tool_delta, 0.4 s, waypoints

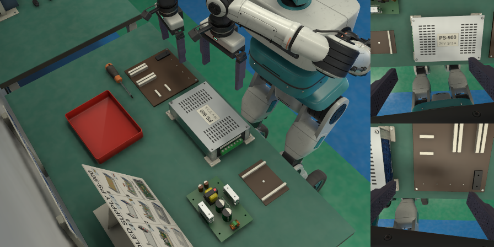R -128 1086 1111, 0 100 0, -46 0 89, 128. L 35 937 844, 0 100 0, -65 0 76, 128. Base. Camera 1267, -6 81 58, 100 8 0

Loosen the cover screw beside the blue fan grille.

R500501500500500501500 L500501500500500500500 B506500571
